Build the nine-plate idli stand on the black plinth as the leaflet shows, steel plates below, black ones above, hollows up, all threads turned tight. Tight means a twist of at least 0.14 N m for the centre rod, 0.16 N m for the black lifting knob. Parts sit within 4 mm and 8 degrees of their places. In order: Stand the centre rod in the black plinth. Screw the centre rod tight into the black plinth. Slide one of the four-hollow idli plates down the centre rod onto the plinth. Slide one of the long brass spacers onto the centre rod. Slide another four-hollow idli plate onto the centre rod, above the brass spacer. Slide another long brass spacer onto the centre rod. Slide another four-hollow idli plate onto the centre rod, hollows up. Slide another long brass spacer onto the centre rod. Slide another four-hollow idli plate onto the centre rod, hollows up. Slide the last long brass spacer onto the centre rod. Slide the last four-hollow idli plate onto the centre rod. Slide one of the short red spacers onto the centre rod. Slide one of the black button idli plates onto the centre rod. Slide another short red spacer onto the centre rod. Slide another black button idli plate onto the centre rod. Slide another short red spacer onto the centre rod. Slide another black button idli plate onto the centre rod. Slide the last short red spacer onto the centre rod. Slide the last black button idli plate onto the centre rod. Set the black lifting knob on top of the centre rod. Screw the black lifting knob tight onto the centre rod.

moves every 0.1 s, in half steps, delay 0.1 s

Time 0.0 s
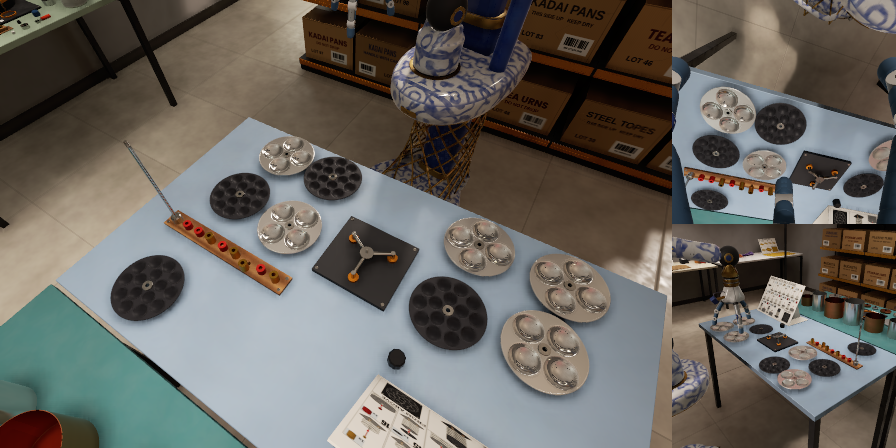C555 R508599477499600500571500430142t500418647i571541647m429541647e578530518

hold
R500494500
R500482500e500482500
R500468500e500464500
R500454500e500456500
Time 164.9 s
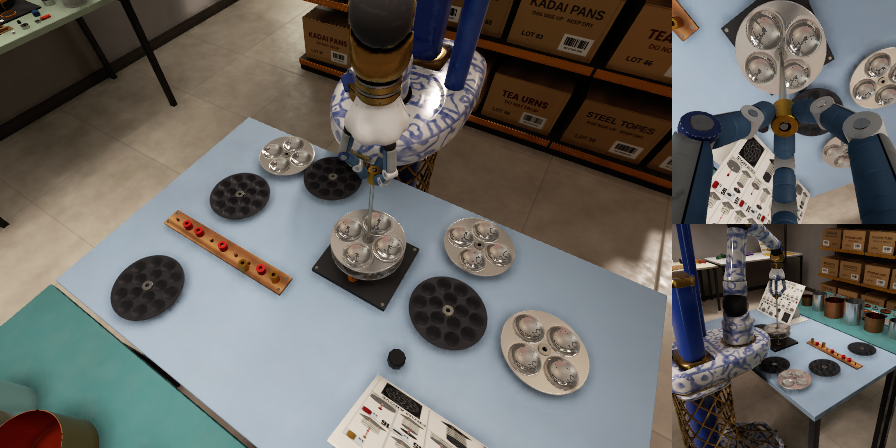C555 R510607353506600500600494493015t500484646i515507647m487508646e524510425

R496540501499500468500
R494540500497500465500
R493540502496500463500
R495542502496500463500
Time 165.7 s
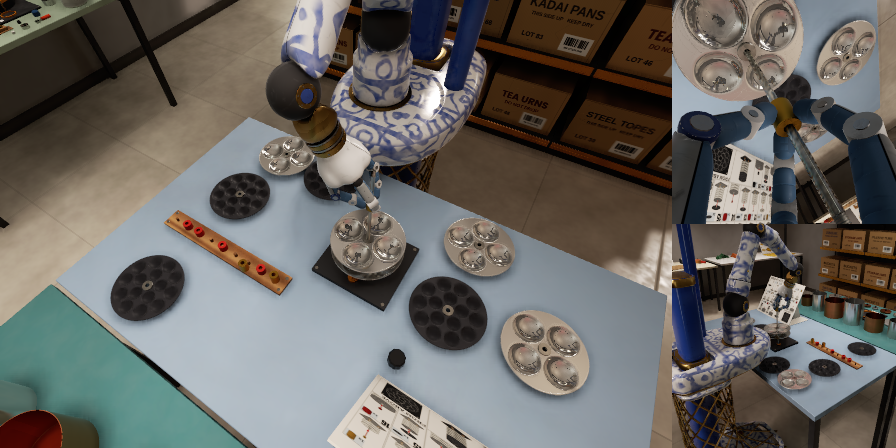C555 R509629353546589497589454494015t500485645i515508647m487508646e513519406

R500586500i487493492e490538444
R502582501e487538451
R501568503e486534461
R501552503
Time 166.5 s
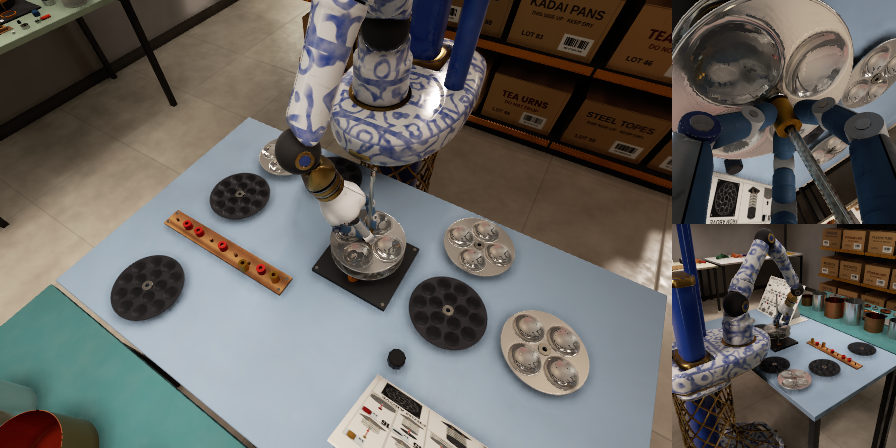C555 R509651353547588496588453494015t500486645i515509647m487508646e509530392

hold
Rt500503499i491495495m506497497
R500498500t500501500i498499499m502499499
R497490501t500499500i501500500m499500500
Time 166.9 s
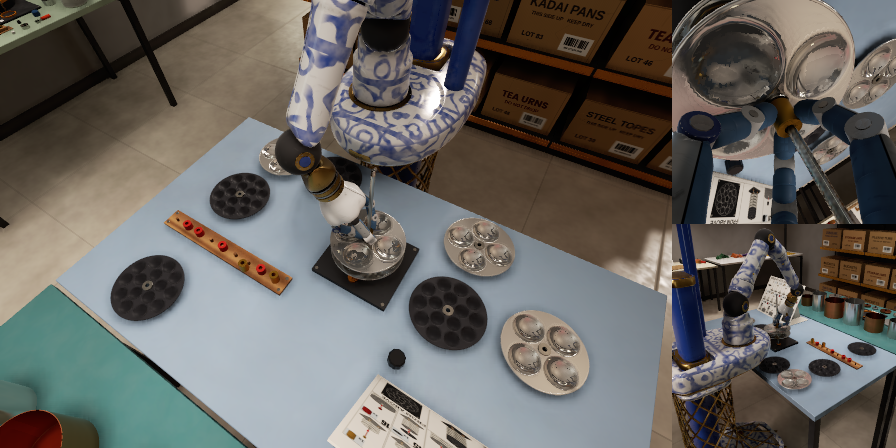C555 R509651353546588496588453494016t500485645i515509647m487508646e509530392

R491480501t500499500i501501500m499501500
R480468504t500498500i501501500m499501500
R467458503t500497500i502501500m499501500
R451448502t500492501i506503500m494504500
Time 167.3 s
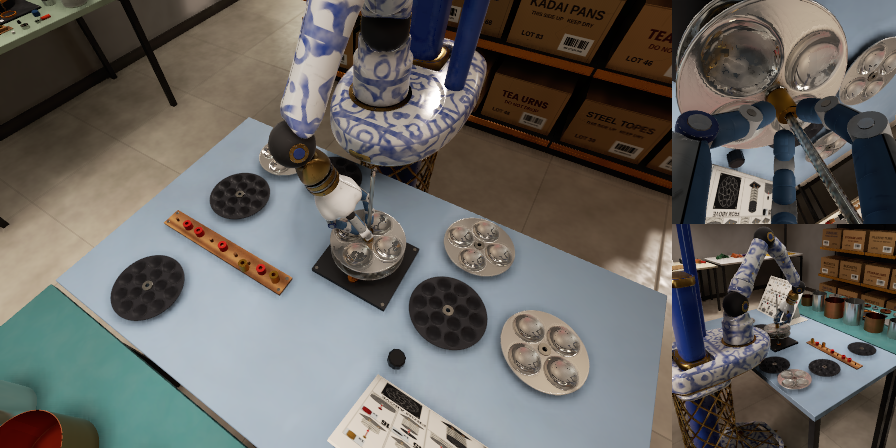C555 R506646353546588496588453494020t500483645i517510647m485509646e509528395

R437444504t500487501i510505500m489506500
R428440505t500483501i513508499m485508500
R428436505502500501500t500481500i515509499m483509500e490490518
R443436506503502503500t500481500i516509500m483510500e500486519
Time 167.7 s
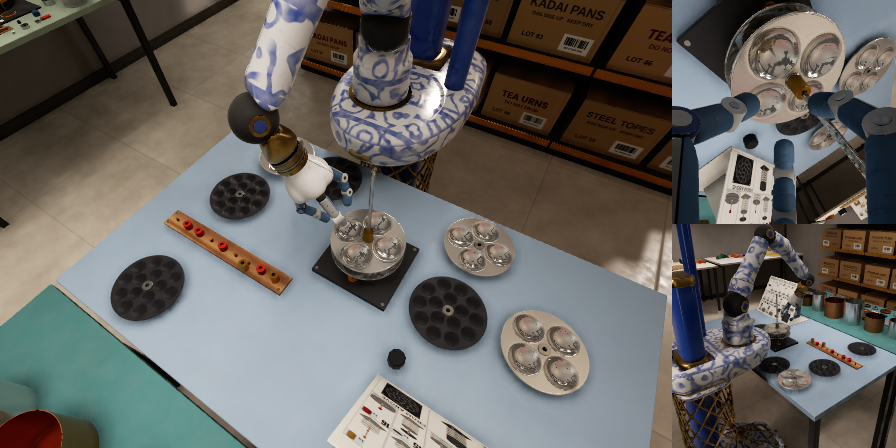C555 R493634354546589496588454493048t500467647i528516647m473516647e506524400

R463434504502504505500t500482500i516509500m483510500e507482523
R486436504502504507500t500482500i516509500m484510500
R511440506503504510500t500482500i516509500m484509500
R533450507503504510500t500482500i516509500m484509500
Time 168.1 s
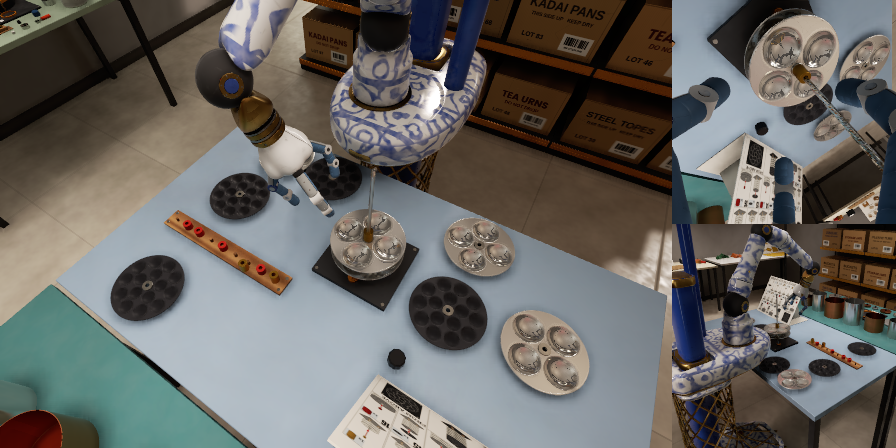C555 R487618356541591496591459490100t500441647i549528647m450529647e509519408

R552462508504504508500t500483500i516509500m484509500
R564476505504504508500t500485500i516509499m484509499
R570488505504504508500t500483496i516509496m485509496
R572496506504504508500t500486494i515509493m485509493
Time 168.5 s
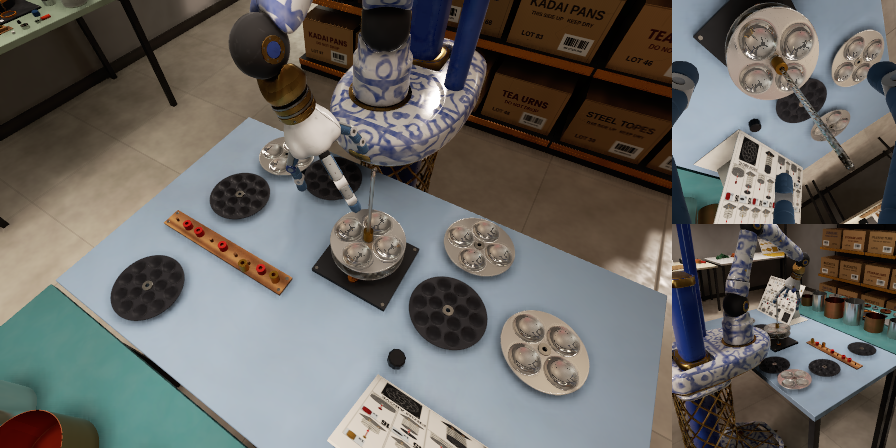C555 R499613357535594497593465486142t500419646i570540646m430540646e516513418

R572502506504506508500t500485491i515509490m485509490
R573508504503506510500t500482489i515509489m484509489
R571512503503504510500t500487491
R571516503503504510500t500492494
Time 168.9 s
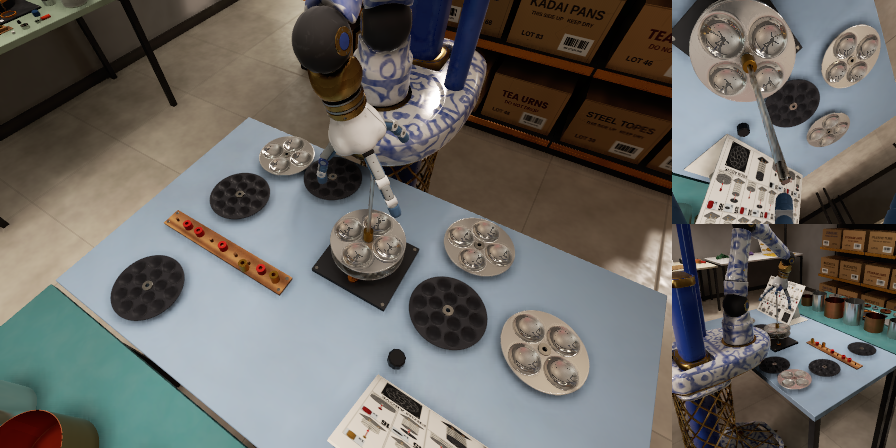C555 R515614358528596498594472481142t500398634i587550635m413550635e521511424

R571518503502504507500t500499498m498501498
R570520505502506507500
R568522505501506509500
R566524504501504509500
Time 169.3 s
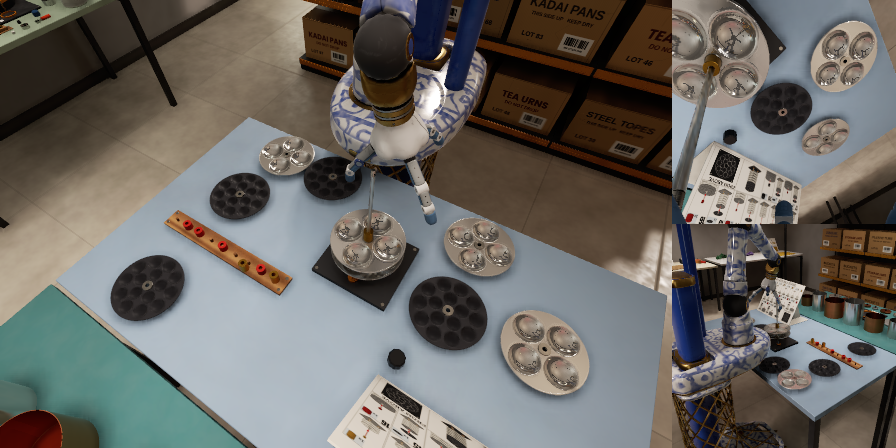C555 R528618359523597498595477477142t500397632i589551633m411551633e523510425

R566526504501504509500
R566528504501506509500
R566530504501506509500
R564534503502504507500
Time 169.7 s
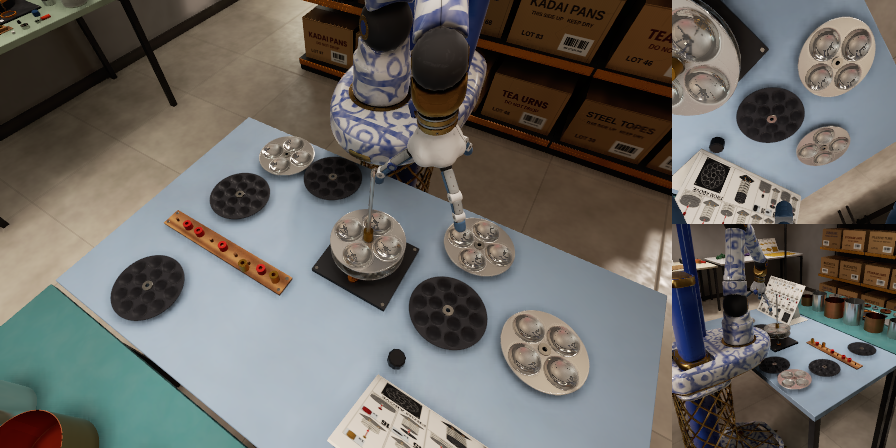C555 R542624360516599499595484473142t500397632i589551633m411551633e528511424

R563536503500504506500e541512480
R561536502499506508500
R561538502501506509500
R556542503501506509500
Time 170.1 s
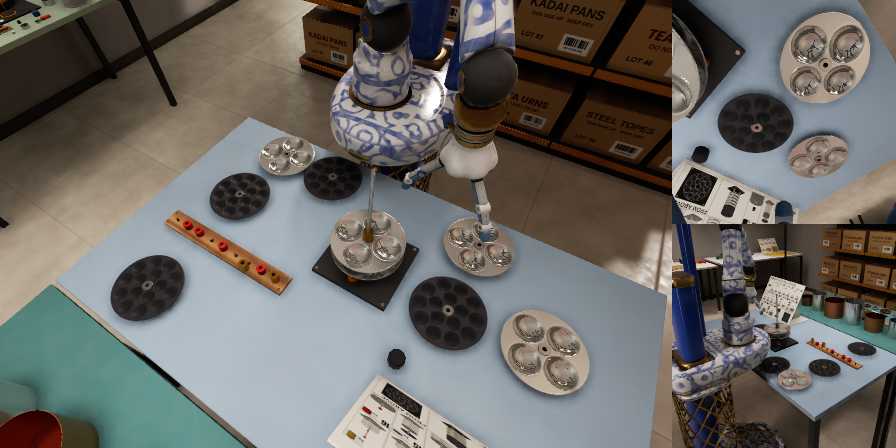C555 R557633360509600499595491469142t500397632i589551633m411551633e539515418

R554546502501504509500
R554548502499504508500
R550552503499506508500
R545554503500506506500
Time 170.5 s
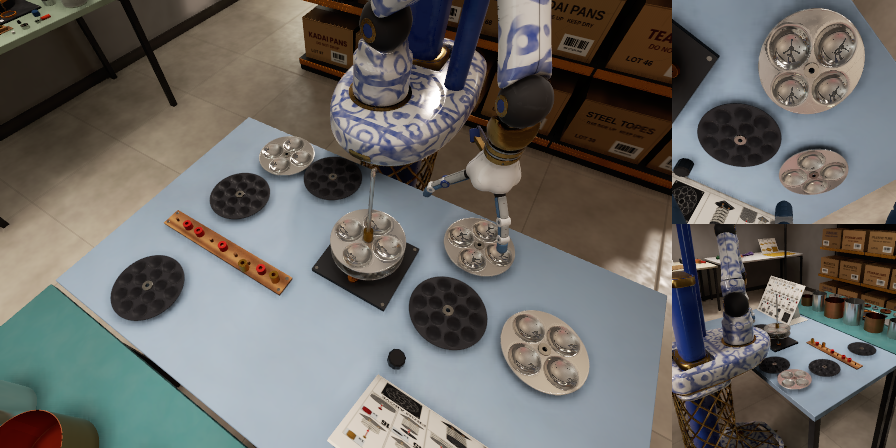C555 R569644361502600500594498465142t500397632i589551633m411551633e550521412

R539558503501504504500
R532562500
R525564500497500501500
R518562502
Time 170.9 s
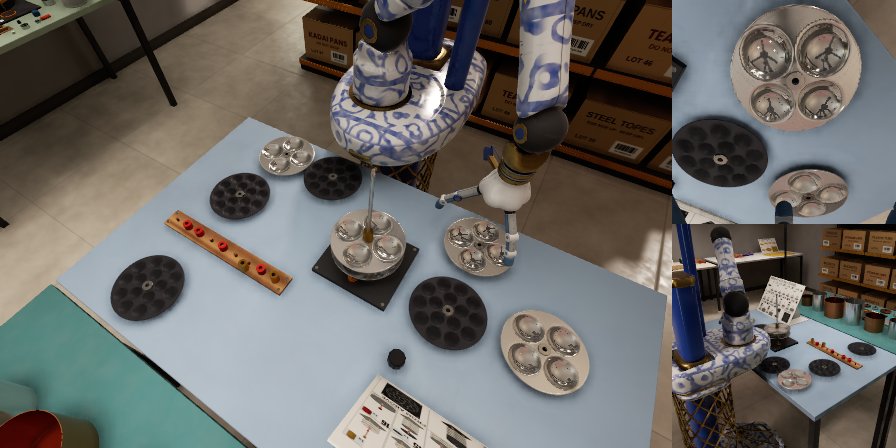C555 R576657361499600500593501463142t500397632i589551633m411551633e559529406

R512556502
R504542501
R500526500e510516489
Re506508496
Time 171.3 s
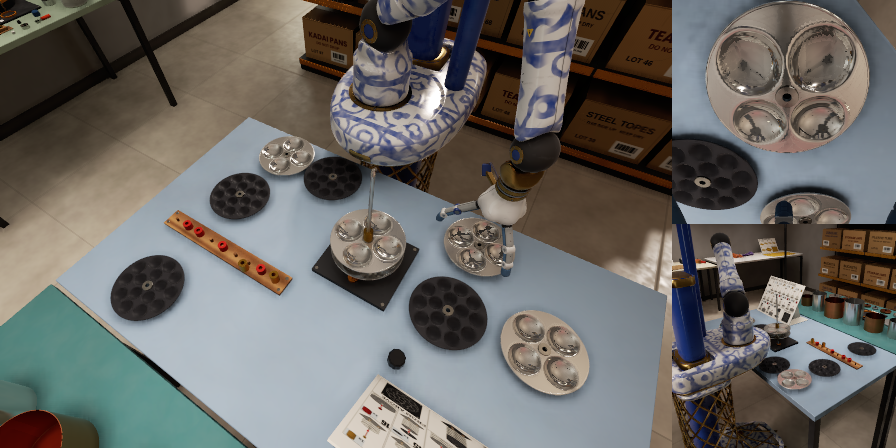C555 R577666361499600500593500463142t500397632i589551633m411551633e563534402

R500502500
hold
hold
R500506500500498500500t500505505i495497504m505497504
R500514500501496498500t500511509i490494508m510494508
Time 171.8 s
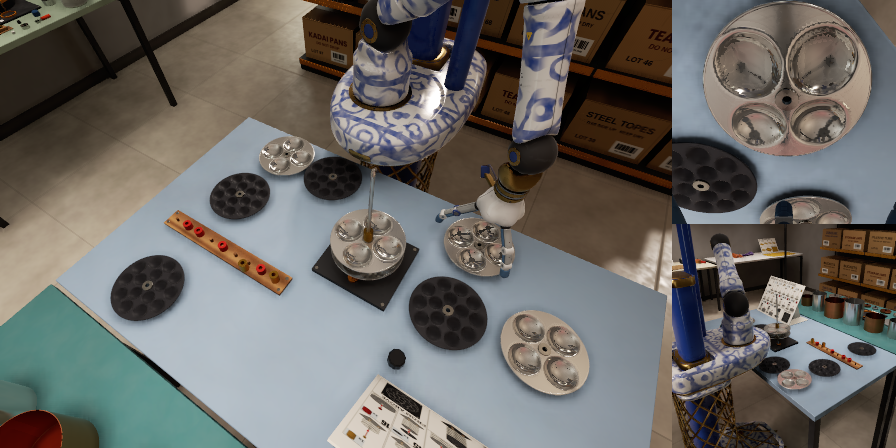C555 R578667361500600500593500464142t500398632i589551633m411551633e563535402

R501526498499494497500t500512509i490494508m510494508
R503534499499492497500t500513508i490494507m509495507
R503538499498492499500t500511506i489494507m510494507
R500536500498494499500t500509504i490494505m511494505
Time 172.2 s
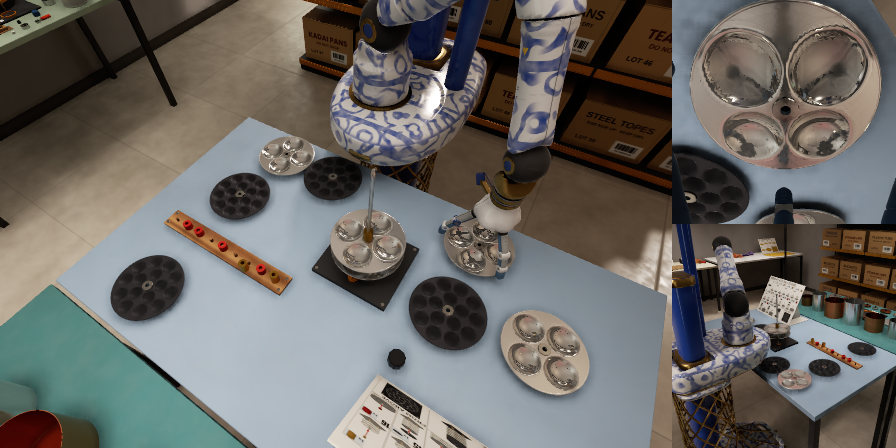C555 R578674361501600499595499469142t500414644i576544643m423544643e564540397

R499528502t500507502m505497503
R500518500t500497498i502501499m499501499
R500514500t500498499i495497503m503498502
Rt500502501i490494505m510494505
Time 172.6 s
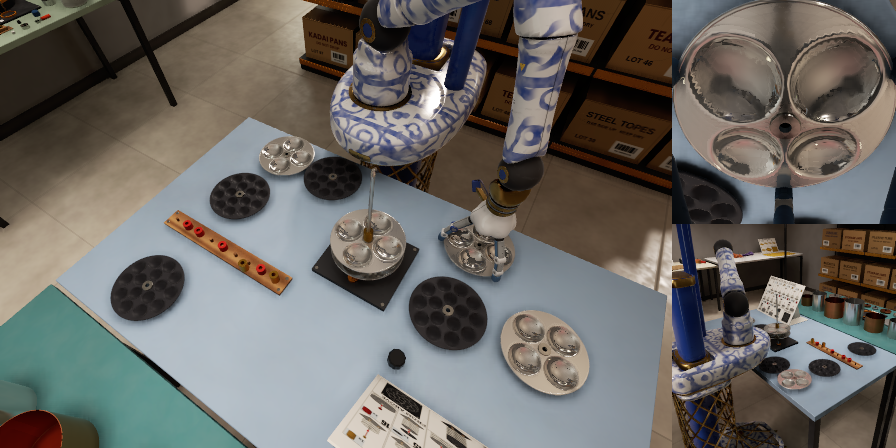C555 R578679361501600499595498470142t500413643i576544643m425543644e564543395

Rt500506502i487493505m512494505
Rt500508503i487493505m512494505
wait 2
R498500499500500500500t500510503i484491506m516492505
Rt500511504i483490507m517491506
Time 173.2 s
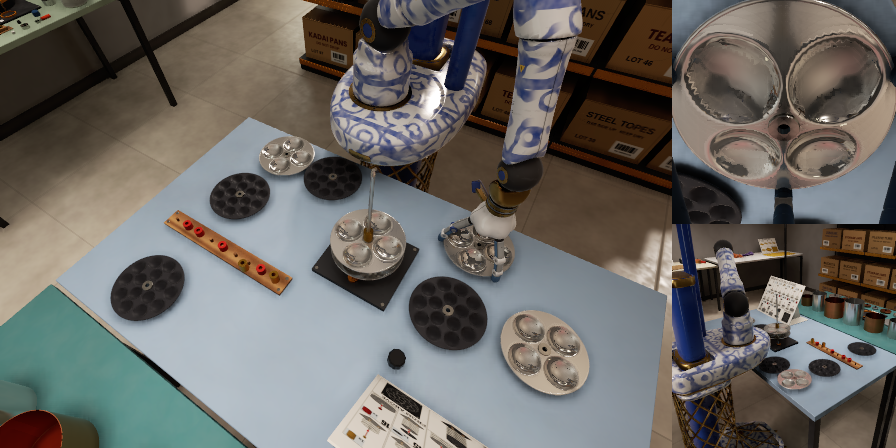C555 R578678361502600498595498470142t500414644i574543644m426542645e564543395

Rt500512504i481489507m518490506
R500502500t500513504i479488507m519489506
hold
Rt500515505i477487508m521488507
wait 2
Rt500507503i493496502m507497502
Rt500507502i492496502m508496502
hold
Rt500507502
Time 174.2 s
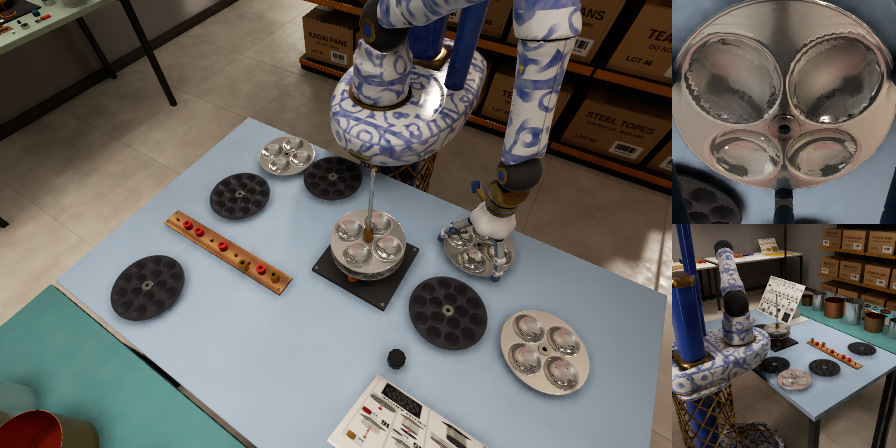C555 R578679361501600499595498470142t500414644i575543643m427542644e564543394

Rt500506502m508496503
hold
Ri492496503m508496502
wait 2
R500492500
R500484500
R498464499
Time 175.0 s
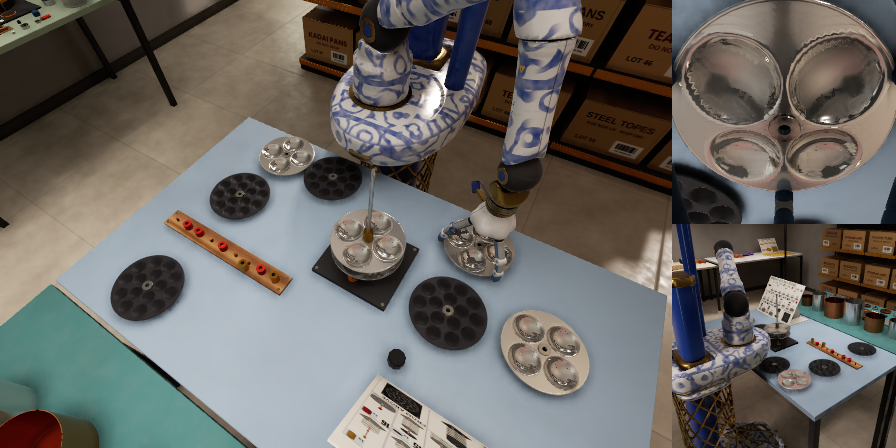C555 R578678361501600498595498470142t500415643i575543643m427542643e564542395

R496444501
R489422500
R485408499e474442550
R478398497e468440555
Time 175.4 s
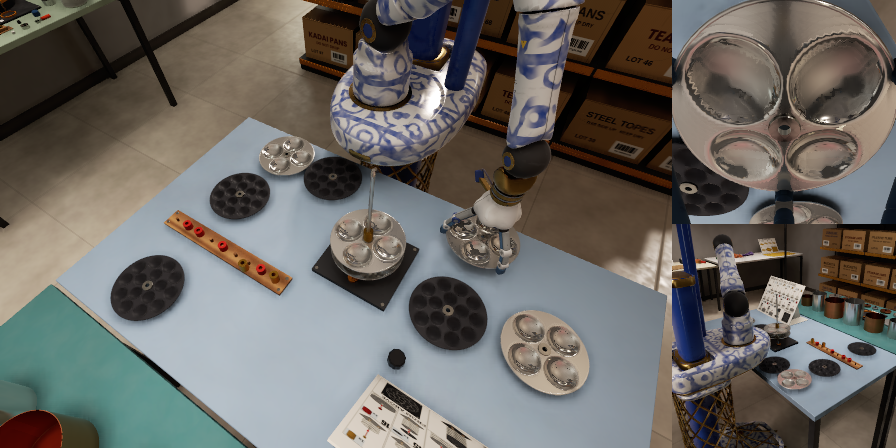C555 R576664360502600498595498470142t500415643i575543643m427542643e559531403

R472394496e460442554
R463394496
R460398494
R456398493
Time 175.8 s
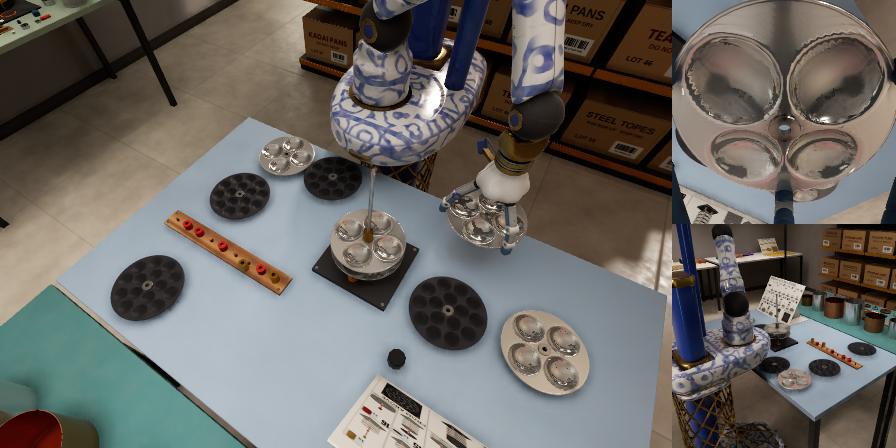C555 R571645360502600498595498470142t500415643i575543643m427542643e552522412

R451400494503500503500
R447404494
R444406491
R438410491502498501500
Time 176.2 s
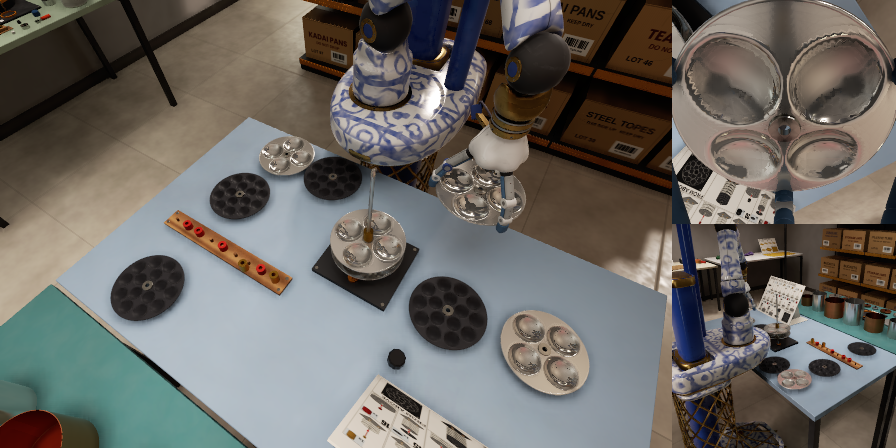C555 R559621359501600499595499470142t500415643i575543643m427542643e538512425

R431412491
R425418491
R419428489
R411440488501500503500
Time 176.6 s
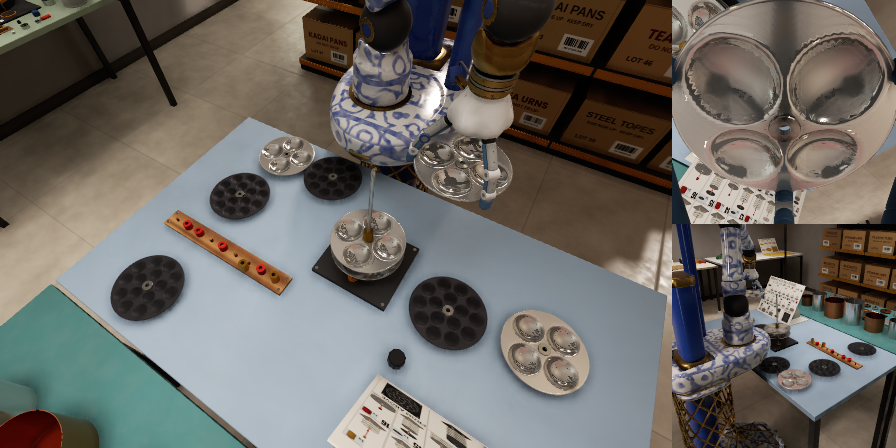C555 R544603357501600499596498471142t500415643i575543643m427542643e529509432

R405454488
R398476488
R398498488
R413518489
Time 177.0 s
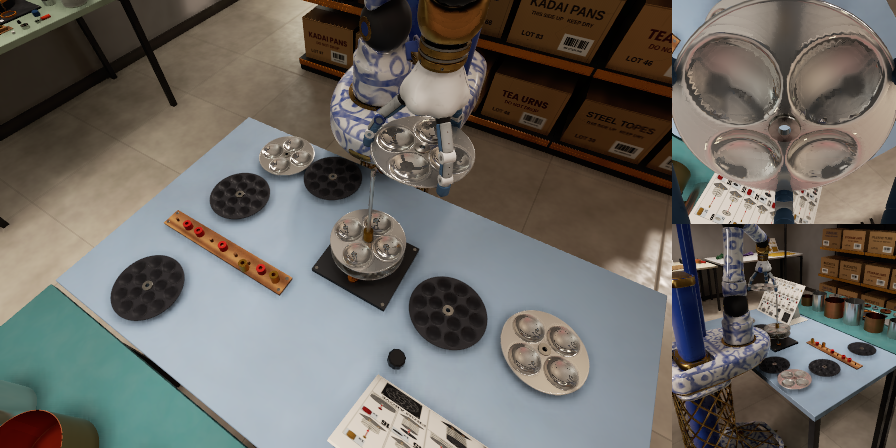C555 R526596355501600499596499471142t500415643i575543643m427542643e525508433

R433532491
R460530494
R480522497e510506484
R494510500e509504493
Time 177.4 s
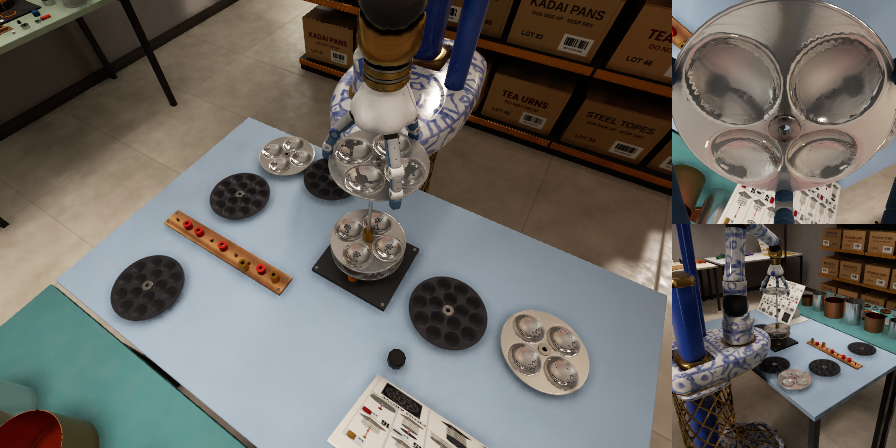C555 R511601353500600500596500471142t500415643i575543643m427542643e525510427

hold
hold
hold
R499504502
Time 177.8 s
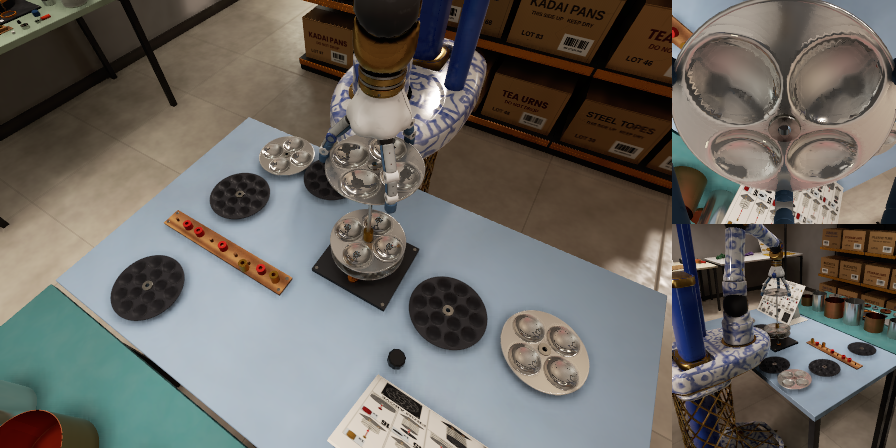C555 R511602353500600499596500471142t500415643i575543643m427542643e526510427

R499508502
R499510502
R499510502
R499510502
